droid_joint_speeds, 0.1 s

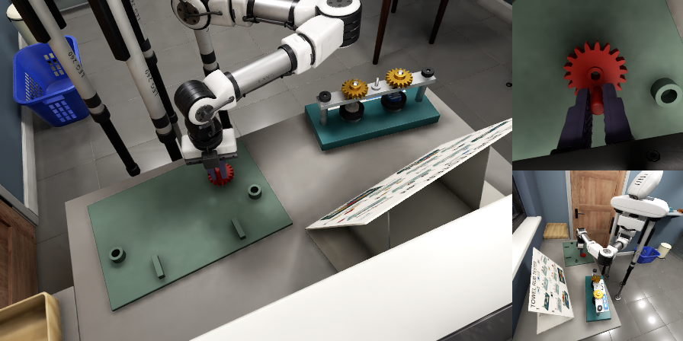R joints -2 92 88 127 87 90 116, 425 -337 885, 0 1 -100, 87 49 0, 12. Torso joints 610. Camera 770 -746 1580, -31 51 -80, 91 39 -10

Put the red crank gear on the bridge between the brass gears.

[-0.32, 0.16, -0.25, 0.07, -0.28, 0.10, -0.75, 1.00, -0.001]
